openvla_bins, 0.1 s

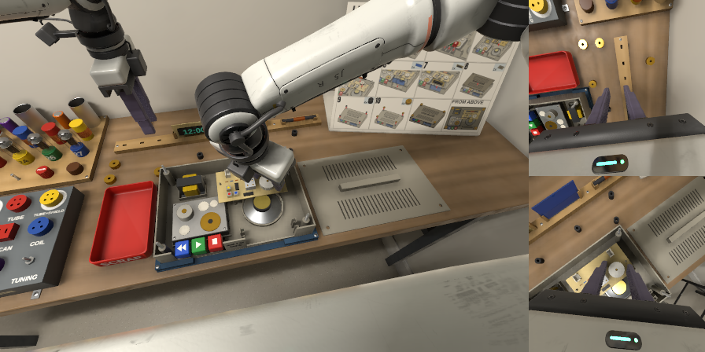R 8 5 493, 19 30 93, 83 45 -32, 47. L -272 -126 536, 0 57 82, -20 -80 56, 33. Base. Head -10 55. Camera 465, 0 -57 -82

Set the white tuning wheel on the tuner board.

128 128 128 128 128 128 103 128 128 128 128 128 128 65 128 128 128 128 128
